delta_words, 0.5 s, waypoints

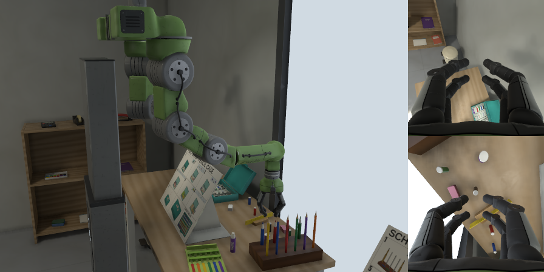R 269 649 1349, 0 100 0, -100 0 8, 25, tips 18 -21 147, 18 20 147, -18 20 147, -18 -20 147. L -128 168 1971, 17 67 72, 97 -25 1, 25, tips 18 21 147, 18 -20 147, -18 -20 147, -18 20 147. Base. Camera 1489, 0 24 97, 100 0 0

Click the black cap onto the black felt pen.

R right 1 down 44 away 1 tipaway 0 close 1t500500500i500500500m500500500r500500500 L right 0 open 1t500500500i500500500m500500500r500500500 B500500500
